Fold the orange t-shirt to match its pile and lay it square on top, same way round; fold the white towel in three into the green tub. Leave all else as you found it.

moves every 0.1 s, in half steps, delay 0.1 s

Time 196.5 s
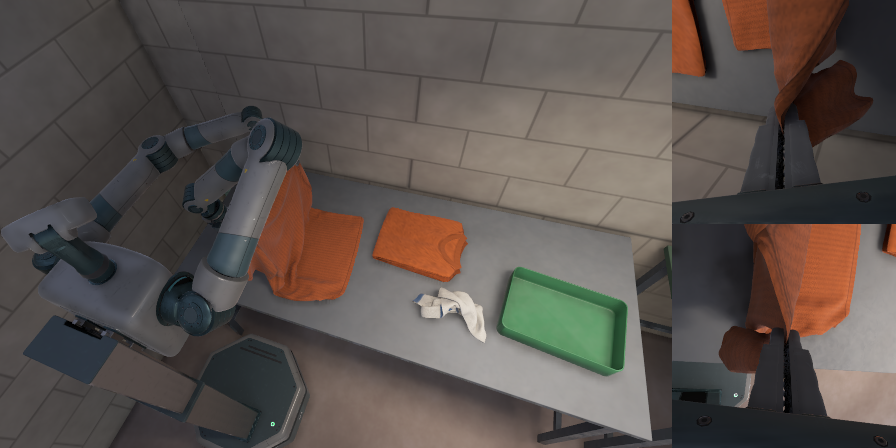C554 R401752416531595510591474467003e449640398 L434755503540592507410537524003e327701470

Re513528465 Le509526494
R498500499e511526471 Le509522494
Re509524477 L497498498e509520494
Re508522481 Le509518494
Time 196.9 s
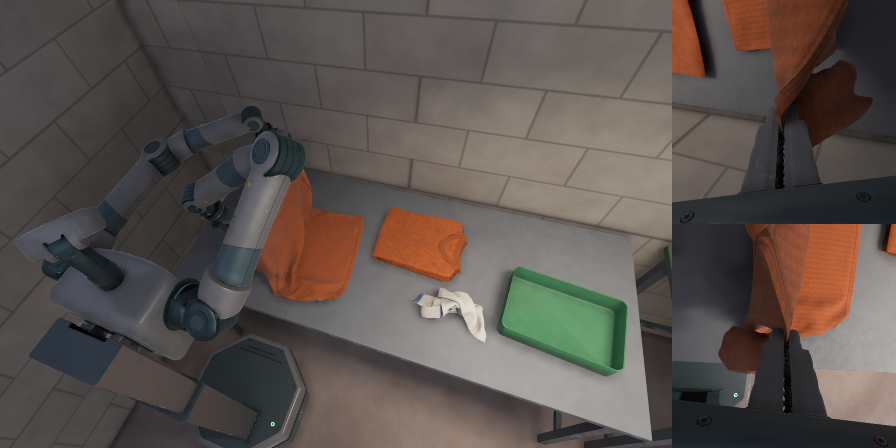C554 R401752416531595510591474467003e451644393 L434755503540592507410537524003e327704470

L497500498
hold
hold
R497500498
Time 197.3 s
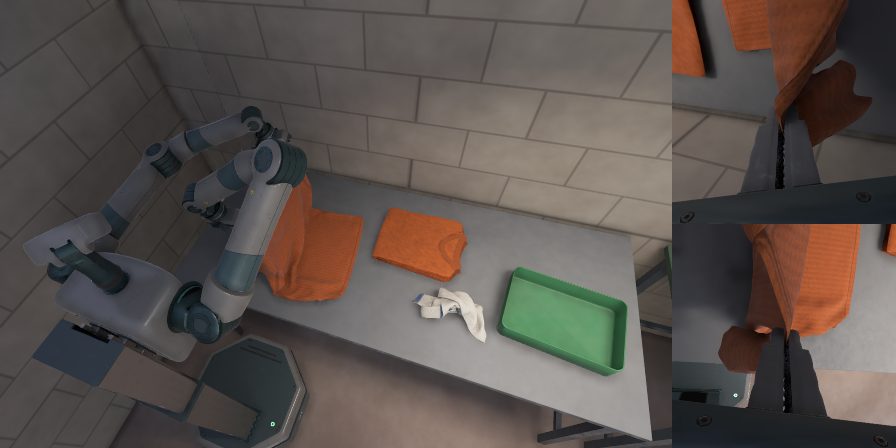C554 R401752416531595510591474467003e451645391 L434756503540592507410537524003e328706470

hold
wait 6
R490504500 L490504500
R483510503 L482510505
R470520508 L469518510498500499500
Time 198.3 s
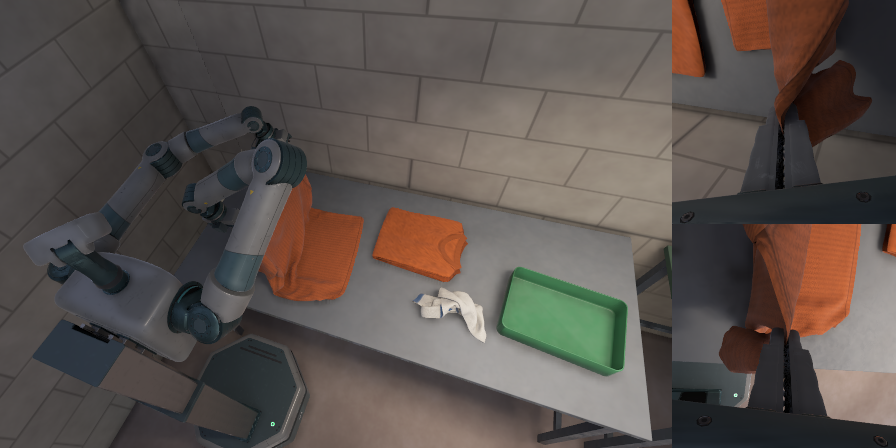C554 R400753416531595510591474467003e450645392 L433757503540592507410537524003e327706470

R456528513498500499500 L456528513
R443538519 L444536517498500496500
R433546522498498499500 L433544522
R427550524 L430548524498500496500
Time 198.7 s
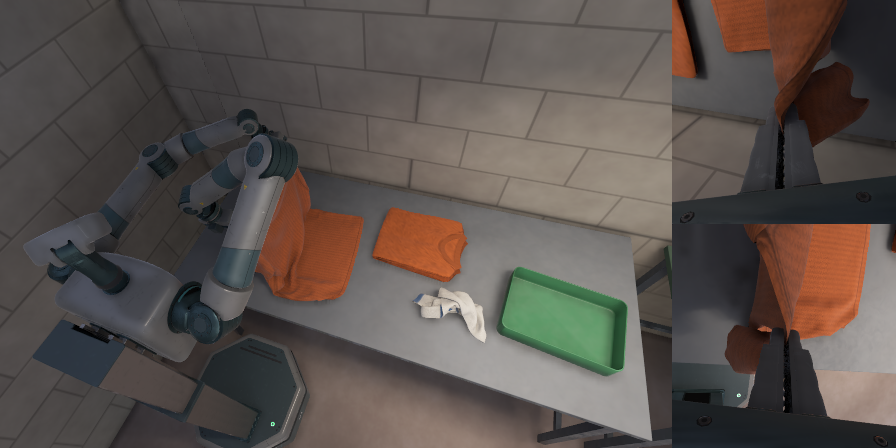C554 R394758419531595509591473467003e442648401 L427761506541591506411538524003e319710473

R425554523e423536568 L428550523498500496500
R425554523499498502500e421538564 L428552523498500496500e429540518
R428556523497498500500 L428552523
R430556524 L428552523498502496500
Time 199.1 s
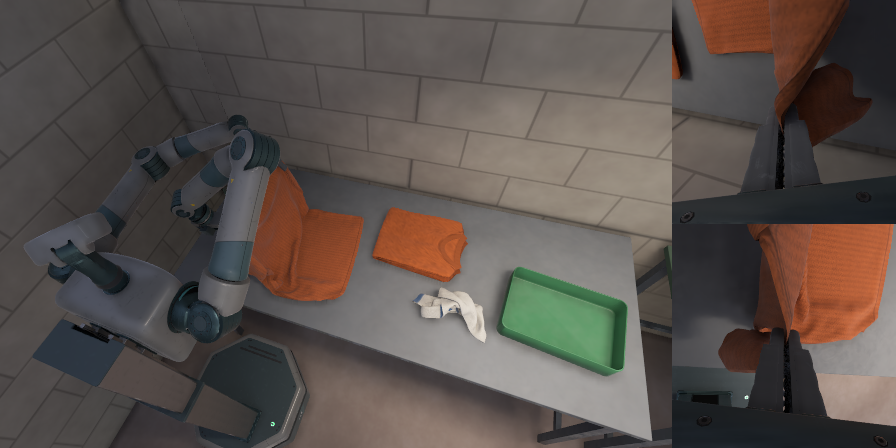C554 R381768423531595509591473469003e429653411 L414770510543590506412541523003e307716477

R428558523 L428552523
R430558524500498500500 L430554524497500498500
R428558523498498499500 L431554522497500498500
R431556522 L431554522498500496500
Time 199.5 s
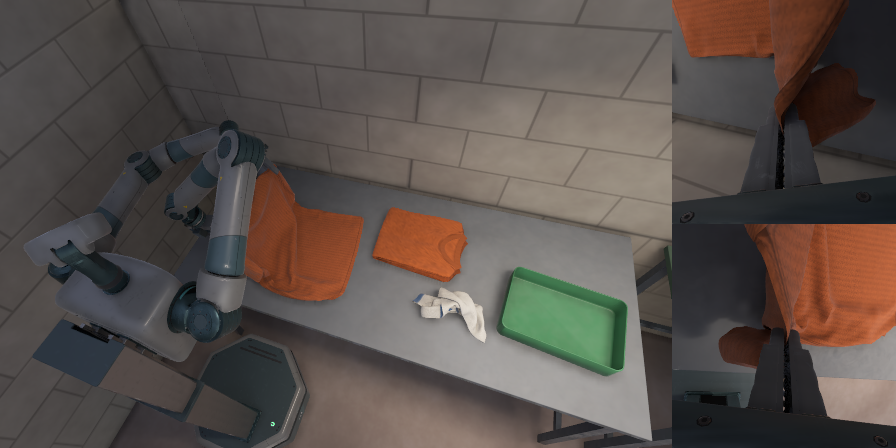C554 R372775427532594508591472470003e417660420 L405778514544590504412542523003e297722478

R431558522497498500500 L433554522498500496500
R432558521 L433554522e442538499
R432560521 L433556522498500496500e445536498
R433560522500498500500 L435556520
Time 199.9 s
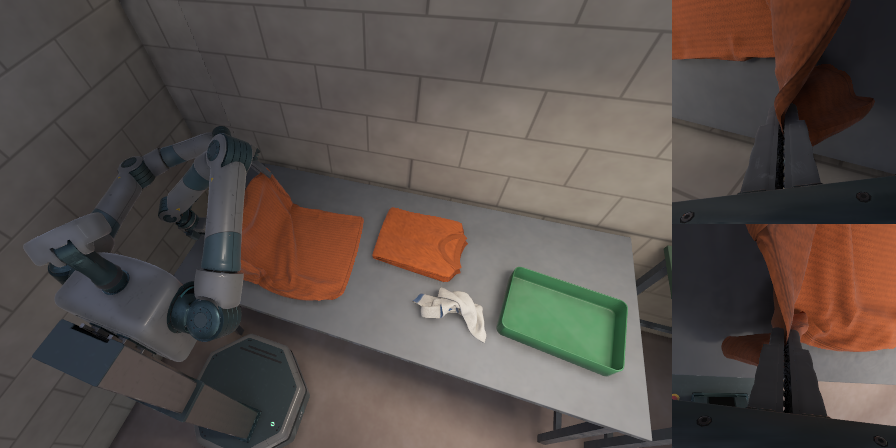C554 R361785431532594507591471471003e406668426 L395786518546589503413544523003e287728478

R433560522500498500500 L435556520498500496500
R433560522498496499500e446582535 L435556520498500496500
R433560522e467608540 L436558521498500496500
R435560520e480630542 L436558521498500496500
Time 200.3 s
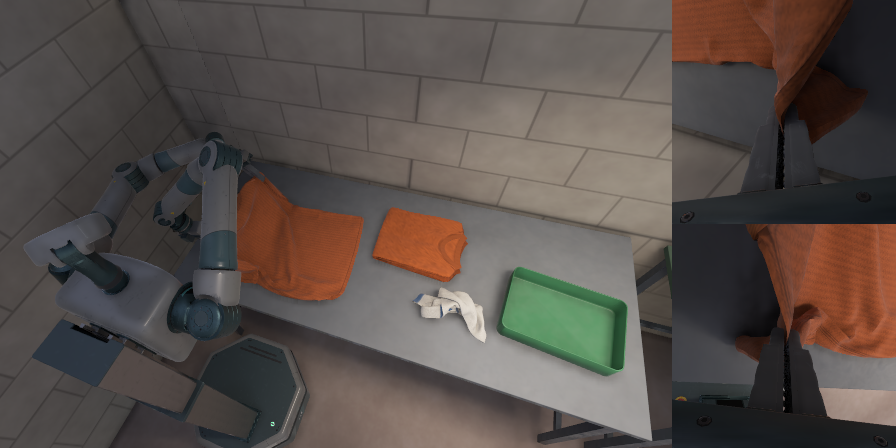C554 R351794434533594506591470472003e397680431 L385795521548588502414546522003e278734477

R436562521497498500500e481640538 L437558520498500496500
R437562520e475630529 L437558520498500496500
R435564520e472632522 L437558520498500496500
R435564520500498500500e470638515 L437558520498500496500
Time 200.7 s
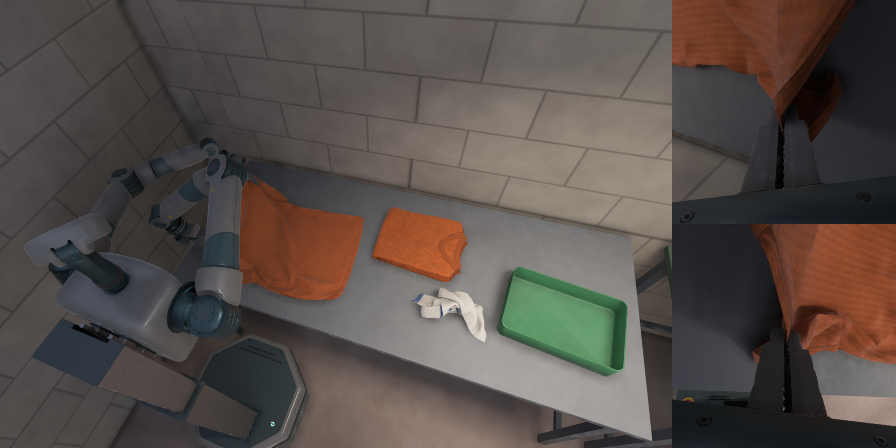C554 R340805438533594505591469474003e393699436 L374805525550587501415549521003e271739476

R437564520498498499500e464630509 L439558518498500496500
R443560519e464616502 L444554517498500496500e481528492
R450552516e465600497 L451548514498500496500e481528489
R460542511e471576497 L460538511e488528489
